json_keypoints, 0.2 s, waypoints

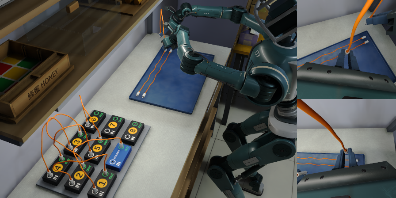R 713 -211 962, 61 21 -77, 34 -94 1, 12. L 623 -76 961, 55 -33 -77, -51 -86 0, 13. Base. Camera 8 1315 1882, 35 -67 -65, -89 -46 0
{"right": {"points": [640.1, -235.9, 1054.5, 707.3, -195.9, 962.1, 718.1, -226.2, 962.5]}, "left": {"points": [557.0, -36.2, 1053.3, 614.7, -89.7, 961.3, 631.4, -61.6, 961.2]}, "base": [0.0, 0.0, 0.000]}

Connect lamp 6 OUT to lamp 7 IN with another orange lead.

{"right": {"points": [640.5, -234.5, 1054.9, 709.4, -200.6, 962.1, 716.2, -219.4, 962.4]}, "left": {"points": [557.8, -34.6, 1054.0, 618.0, -82.9, 961.5, 628.5, -65.1, 961.4]}, "base": [-0.1, 15.0, 0.020]}
